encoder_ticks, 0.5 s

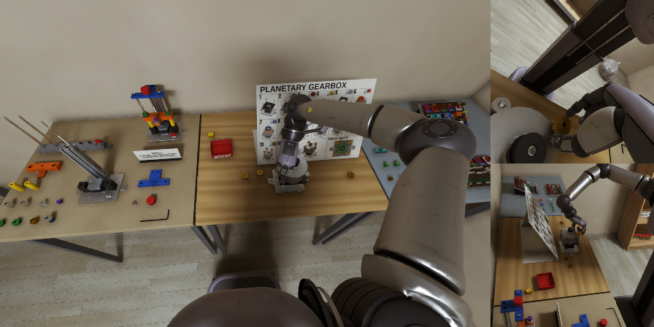R joints 104 40 55 83 135 88 51, 437 -159 133, 1 0 -100, -93 37 -1, 18, tips 13 18 105, 13 61 106, 5 37 62, -8 34 56. Torso joints 808. Base. Camera 122 -7 668, 55 -4 -83, -7 -100 0
3232,2505,2677,2997,3585,3050,2633,18,13,18,105,13,61,106,5,37,62,-8,34,56,808,0,0,2048

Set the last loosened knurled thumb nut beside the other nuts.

3245,2584,2662,3047,3634,2920,2822,17,12,18,105,13,60,106,5,36,62,-8,34,55,808,0,0,2048
